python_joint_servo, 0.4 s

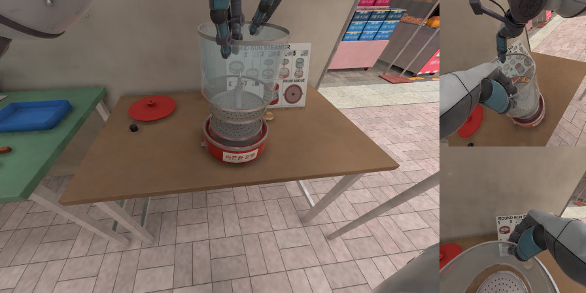R joints -14 112 72 113 73 -76 99, 766 -349 383, 32 34 -89, 73 -68 0, 0, tips 21 49 152, 31 65 154, 9 64 154. L joints 126 15 -56 108 78 -91 51, 606 -189 386, -12 -12 -98, -74 67 1, 0, tips 20 -49 153, 34 -67 154, 9 -68 154. Torso joints 277. Base. Camera 254 -29 486, 64 -26 -73, -37 -93 0
right.servo_j([-0.250, 1.958, 1.255, 1.977, 1.279, -1.325, 1.720])
right.gripper.move(0.000)
right.move_thumb(0.021, 0.049, 0.152)
right.move_index(0.031, 0.065, 0.154)
right.move_middle(0.009, 0.064, 0.154)
left.servo_j([2.205, 0.259, -0.986, 1.891, 1.359, -1.595, 0.886])
left.gripper.move(0.000)
left.move_thumb(0.020, -0.049, 0.153)
left.move_index(0.034, -0.067, 0.154)
left.move_middle(0.009, -0.068, 0.154)
torso.move(0.277)
base.move(0.000, 0.000, 0.000)

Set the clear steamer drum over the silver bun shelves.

right.servo_j([-0.304, 1.938, 1.270, 2.004, 1.241, -1.308, 1.742])
right.move_thumb(0.024, 0.082, 0.137)
right.move_index(0.029, 0.048, 0.146)
right.move_middle(0.007, 0.051, 0.146)
left.servo_j([2.171, 0.274, -1.012, 1.920, 1.334, -1.569, 0.891])
left.move_thumb(0.025, -0.083, 0.137)
left.move_index(0.030, -0.050, 0.147)
left.move_middle(0.007, -0.051, 0.145)
torso.move(0.280)
